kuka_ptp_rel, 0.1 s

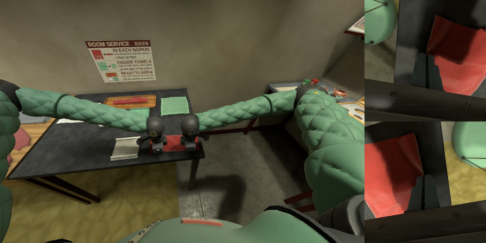R joints 80 42 -105 133 69 -79 4, 496 -83 820, 0 0 -100, -100 0 0, 2. L joints 90 36 -116 131 72 -71 7, 507 75 820, 0 0 -100, 100 -1 0, 2. Torso joints 672. Base. Head -7 46. Camera 139 0 1433, 69 -9 -72, -12 -99 1

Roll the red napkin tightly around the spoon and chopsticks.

R: PTP_REL {A1 -0.01, A2 -0.04, A3 0.00, A4 -0.01, A5 0.03, A6 -0.06, A7 0.03}
R: GRIP(16.0)
L: PTP_REL {A1 -0.07, A2 -0.08, A3 0.06, A4 -0.15, A5 0.06, A6 0.06, A7 -0.07}
L: GRIP(16.0)
